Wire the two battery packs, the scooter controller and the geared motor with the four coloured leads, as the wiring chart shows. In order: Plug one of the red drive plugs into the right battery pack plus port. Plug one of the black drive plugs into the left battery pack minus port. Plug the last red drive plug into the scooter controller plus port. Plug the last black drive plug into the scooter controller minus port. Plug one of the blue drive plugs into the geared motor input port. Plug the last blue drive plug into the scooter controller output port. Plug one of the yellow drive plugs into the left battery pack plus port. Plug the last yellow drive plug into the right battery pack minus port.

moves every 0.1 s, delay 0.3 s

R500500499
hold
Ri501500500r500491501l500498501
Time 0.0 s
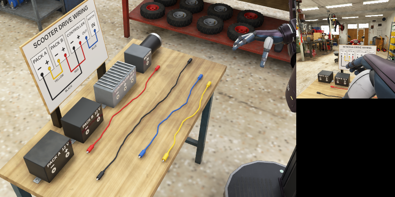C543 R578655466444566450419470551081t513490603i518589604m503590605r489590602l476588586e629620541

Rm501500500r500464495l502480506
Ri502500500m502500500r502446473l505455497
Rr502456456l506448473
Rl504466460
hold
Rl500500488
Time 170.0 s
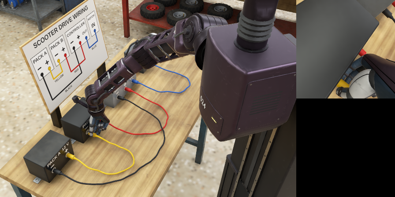C543 R443756473470582450539558572012t513528604i520552605m505552605r492535547l482535543e498662479

hold
Rt503515495i499492498m500493497
Rt505528487i498486494m500486493r499500501l500499501
Rt507539476i497479490m499480488
Rt507539475r500501500
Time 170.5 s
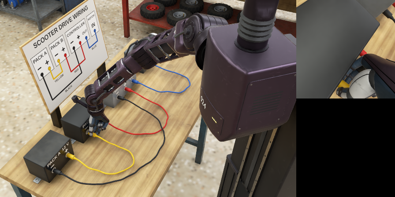C543 R442756473470582450539558572012t512528604i520551605m505552605r492535547l482535543e498663479

Ri497478489m498480488l500501499
Ri498478490r500501499
Rt508538476
hold
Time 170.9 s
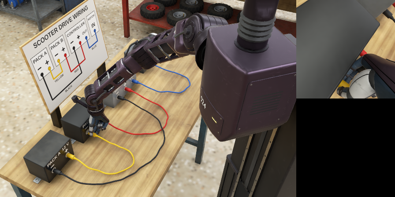C543 R442756473470582450539558572010t511529604i518551605m506552604r491535548l481534544e498663479

hold
R496499500501501501500
R493498501
R492498502501501502500
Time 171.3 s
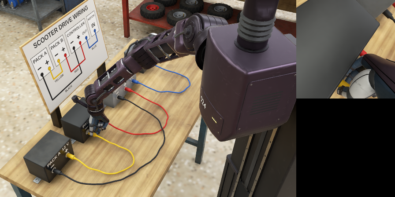C543 R442756474470582450539558572009t512530604i521551605m505552604r491536547l481535543e498663479

R491497502
R489497503501501502500t510539475i495478489m499479488
R488497503501501502500
R488497503501501503500t510539475i496479490m499480489
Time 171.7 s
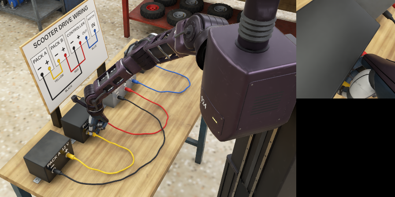C543 R442756474470582451540557572009t511530604i521550605m505552604r491536547l481535543e497663478

hold
R492498501
R496499499
R497499498
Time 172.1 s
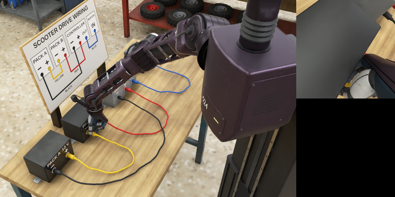C543 R441756475468582452539557572009t507530603i518551605m506553605r491536547l481535543e496663477

R496499498500500501500
R496499499
hold
hold
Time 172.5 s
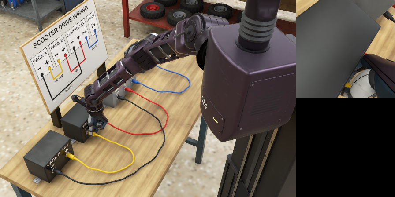C543 R441756475467582453539557572009t507531603i517551605m507553605r491536547l481535543e497663478

R499499498
R502499496t508531484i500483493m497485493
Rt502511496i500494498m499494498
R501499497t499499500i499501500m501501500
Rt499497500i498503500m502503500
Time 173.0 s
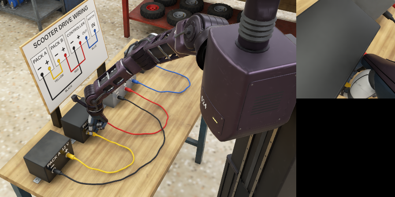C543 R441756475467582453539557572009t507530603i517551605m507553605r491536547l481535543e497663478

Rt499496500i499504500m501505500
Rt502492500i501506500m499506500r500498502l500499503
Rt504493501i501503500m499501500r500499503l501498504
Rt504496501i502501500m499499500r500498506l501497504
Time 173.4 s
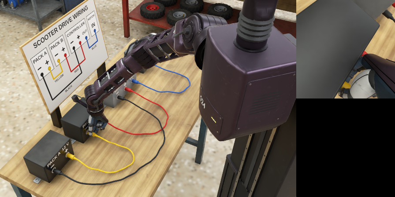C543 R441756474467582453539558572014t508528604i517554606m507555605r491536547l481535543e498662479

Rt503499501m499498500r500500504l501499504
R503500499r500500502
R505500498500499499500r500500502l500500502
hold
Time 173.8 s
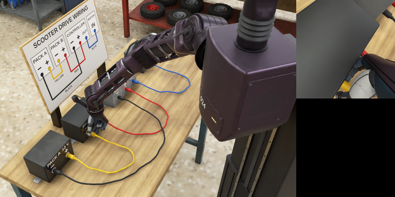C543 R441756474467582453539558572025t510521604i518558606m506558605r492535550l482533546e498662479

R503500499l500500501
Rr500500502
Rt501500500
R500499499
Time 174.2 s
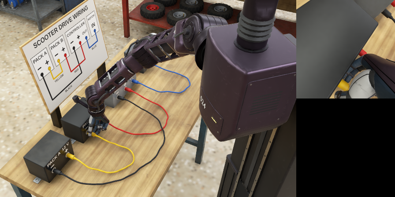C543 R442756474468582452539557572024t512521605i519557606m505557605r492534554l482533549e498662480

hold
hold
R500499499
hold
hold
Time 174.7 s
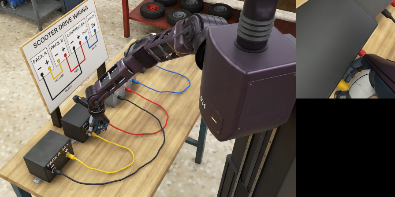C543 R442756474468582452539557572024t513521605i519557606m505557605r492534555l482533550e498662480

hold
Rt500506500i501494500m500495500
R501499499499500500500
R500499499t500506500i500494500m500495500
Rt500503499i500498499m500499499
R499499499t501506498i499497499m500498499r500500499l501500499
Rt501510496i499495498m500496498r500500497l501500498
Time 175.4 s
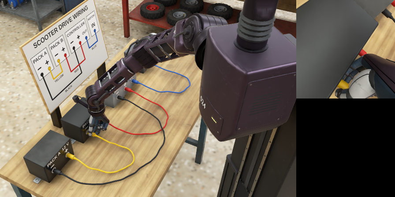C543 R442756474468581452539558572015t513526605i520553606m505554605r492534556l482533550e498662480

hold
Rt501510497i499493498m499494498l500500498
Rr500500498l500500498
Rt503520493i498488496m499489496r500500498
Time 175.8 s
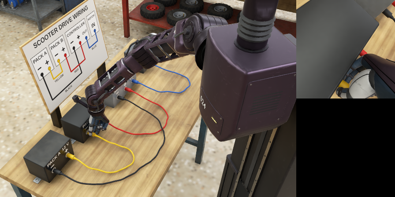C543 R442756474468581452539558572012t512528604i520552605m506553605r492534554l482533548e498662479

Rt505533482i497482492m499483491r500500498l500500498
R499498500t507538476i497479490m499480489r500500498
R497498501t507539476i497478490r500500498l500501498
R496498502t507538476r500500498
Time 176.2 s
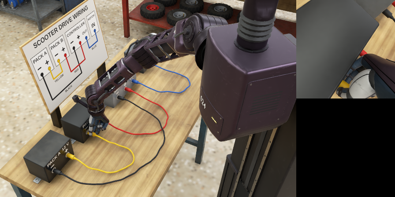C543 R442756474468581452539558572011t512528604i520551605m505552605r492534552l482533546e498662479

R493497502i498478489r500501498
R491497503501501501500l500501499
R489496503501501502500
R488496503
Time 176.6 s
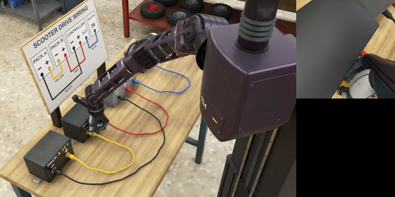C543 R442756474468582451539558572009t511530604i520551605m506552605r492534549l482534544e498662479

R487496503i497479490r500501499
R490497502
R494498500
R496499499
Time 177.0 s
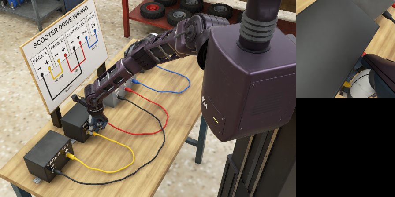C543 R441756475468582452540558572009t508530603i519551605m506552605r492535548l482535543e497663478

R496499499
hold
hold
R499497498
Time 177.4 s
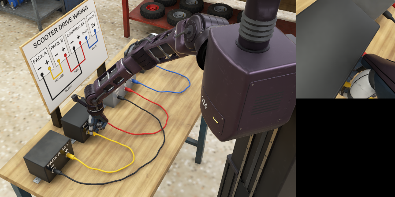C543 R441756475467582452540558571009t507531603i519551605m506552605r492536547l482535543e497663478

R502497497t508529485i498483493m498484492
R503498497t502511496i500494498m499494498
Rt498499500i500501500m500501500
Rt498497500i500503500m500503500
